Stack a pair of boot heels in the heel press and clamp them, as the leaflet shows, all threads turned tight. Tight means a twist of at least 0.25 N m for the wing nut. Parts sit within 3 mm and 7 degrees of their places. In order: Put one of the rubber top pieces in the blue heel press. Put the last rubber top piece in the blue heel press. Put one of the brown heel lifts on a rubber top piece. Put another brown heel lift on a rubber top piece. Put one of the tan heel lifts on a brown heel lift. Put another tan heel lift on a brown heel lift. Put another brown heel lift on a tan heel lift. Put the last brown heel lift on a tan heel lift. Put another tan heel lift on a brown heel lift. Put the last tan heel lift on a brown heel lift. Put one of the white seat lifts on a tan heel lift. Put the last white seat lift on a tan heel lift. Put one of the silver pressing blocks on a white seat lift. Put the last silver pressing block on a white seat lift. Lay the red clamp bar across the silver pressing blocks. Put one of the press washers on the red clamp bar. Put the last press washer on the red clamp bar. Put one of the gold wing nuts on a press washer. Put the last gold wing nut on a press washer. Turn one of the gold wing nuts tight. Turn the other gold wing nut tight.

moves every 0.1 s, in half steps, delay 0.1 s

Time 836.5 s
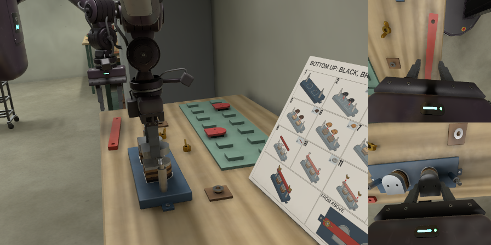C518 R476579441500600500522500402054e481479375 L437578529500600500401500488046e392475577

R498508500 L496554499e510544502
R498508500 L496556497e508546501
R498508498 L498550500e506542501
R498508498 L498540498
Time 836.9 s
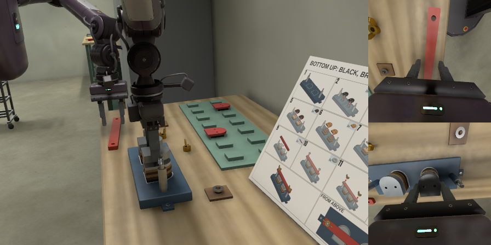C518 R476581441500600500522500402054e481480375 L437591529500600500401500488046e394484578

R498506498 L498530498
R498506498500500500511 L498522498500500500460
R498508498 L498516500500500500460
R498506498 L498510498500500498460
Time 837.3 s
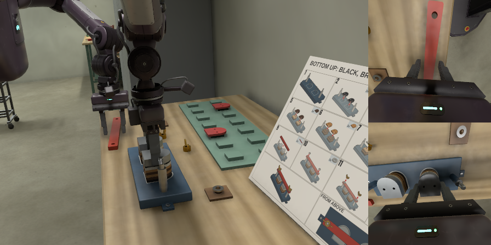C518 R476583441500600500522500402054e481481375 L437598529500600500401500488046e396489577

hold
L498500500500500500468
hold
R498500500
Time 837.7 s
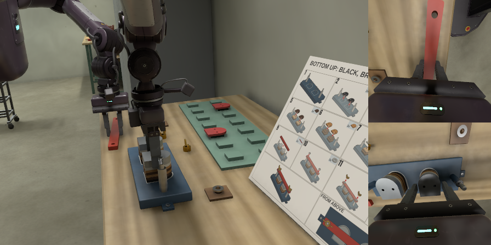C518 R476584441500600500522500402065e481482375 L437599529500600500401500488028e396490577

hold
hold
hold
R498482498 L500486498
R502464498 L501470494
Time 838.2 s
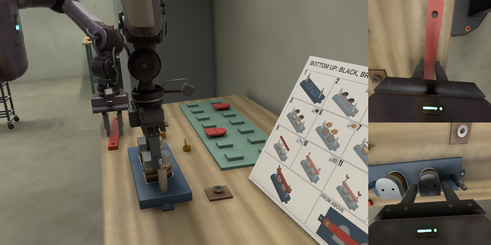C518 R476583441500600500522500402065e481481375 L437598529500600500401500488028e396489577

R515446492 L505438485
R535436485502498498474 L511406471
R567456475500496500500 L520394453502498500500
R597484467500494500500e494486489 L529402434e565458476
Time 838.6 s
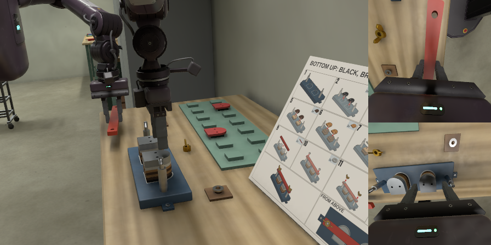C518 R483572440501600500523500403064e479476371 L439584525500600500401500487028e396486577

R617498465500494500500e497490495 L540428417500498500500e592454460
R622500463500494500500e501496506 L548452405e609450443
R609500465500494500500e506500513 L549474399500498500500e611464427
R590498470500496498500e507500519 L547486396e608468412
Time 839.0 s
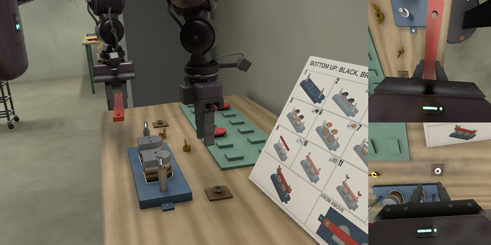C518 R508571432499600500527500404039e478474370 L449570507500600500401500485028e414476569

R558496481500496498500 L544494396500498498500e597478404
R526496490 L545494398500496498500e582492406
R507498495 L545494398e570504406
L547492398500498498500e560506407
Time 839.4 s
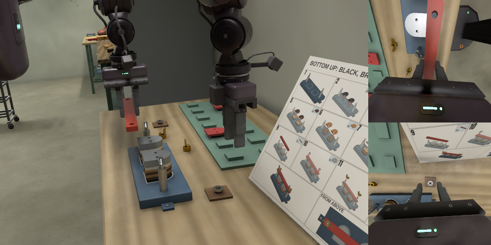C518 R520571428500600500529500404039e479474372 L459570483500600500402500482028e435472549

L545494400500496498500e550508403
L545494402500496500500e541496399
L541494413e528484403
L534494427500498498500e520492418
